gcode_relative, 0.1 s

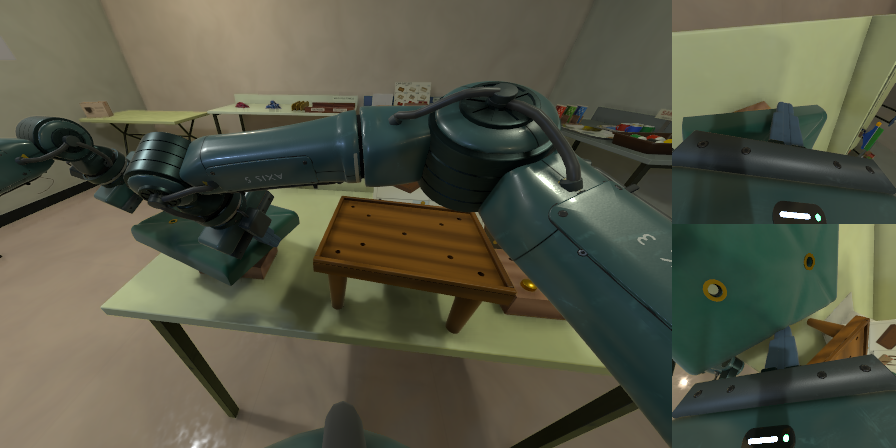R 443 131 939, 48 -26 -84, 76 -35 55, 0. L 563 394 939, 50 -20 -84, 77 -35 54, 0. Base. Camera 118 3 1203, 82 2 -57, 3 -100 0

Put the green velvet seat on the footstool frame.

T1 G91 G1 X0.1 Y-5.2 Z17.2
T2 G91 G1 X-0.6 Y-4.9 Z17.1 A0.1 B0.0 C0.2 S0.0
